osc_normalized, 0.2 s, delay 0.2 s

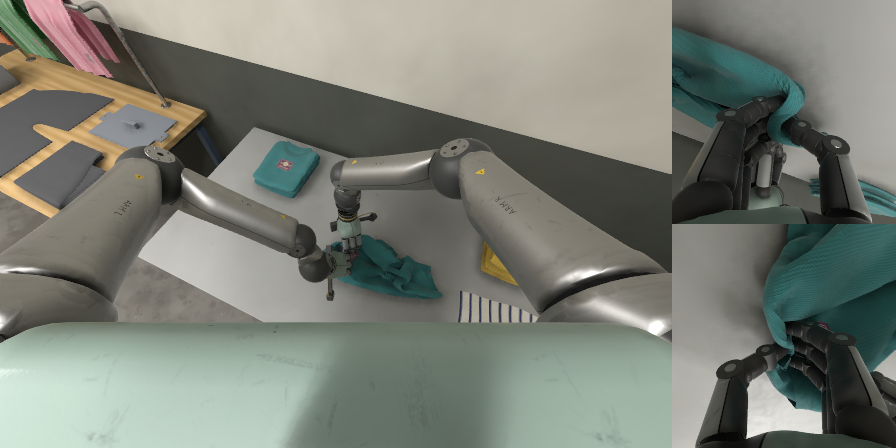R 484 -42 817, -20 -5 -98, -93 -32 20, 0, tips 0 -4 139, 23 8 143, 0 14 145, -23 9 144. L 399 -10 848, 35 -25 -90, 13 97 -22, 2, tips 0 5 141, 23 -7 145, 0 -15 148, -23 -2 143. Base. Head 0 60. Camera 122 1 1597, 49 0 -87, 0 -100 0

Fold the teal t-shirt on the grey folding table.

[-0.003, -0.001, 0.000, 0.000, 0.000, 0.000, 1.00, 0.000, 0.018, -0.007, 0.000, -0.018, 0.000, 0.000, -0.019, 0.000, 0.000, -0.020, -0.001, 0.000, 0.000, 0.000, 0.000, 0.000, 0.000, 1.00, 0.000, 0.000, 0.000, 0.000, 0.000, 0.000, 0.000, 0.000, 0.000, 0.000, 0.000, 0.000, 0.000, 0.000, 0.000, 0.000, 0.000]
